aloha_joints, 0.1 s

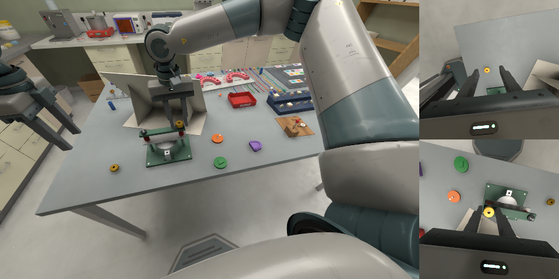R joints 118 20 -109 104 -66 76 79, 551 -41 147, 0 0 -100, 4 100 0, 40. L joints 116 52 -103 109 108 -92 -39, 550 298 179, 0 0 -100, 100 -8 0, 60. Torso joints 639. Camera 131 -24 502, 64 -21 -74, -31 -95 0
[2.030, 0.908, -1.794, 1.911, 1.879, -1.614, -0.678, 0.47, 2.051, 0.346, -1.901, 1.810, -1.159, 1.330, 1.373, 0.31, 0.639]

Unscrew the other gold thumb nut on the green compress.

[2.031, 0.908, -1.794, 1.910, 1.880, -1.614, -0.678, 0.47, 2.127, 0.318, -2.003, 1.812, -1.093, 1.245, 2.050, 0.31, 0.638]
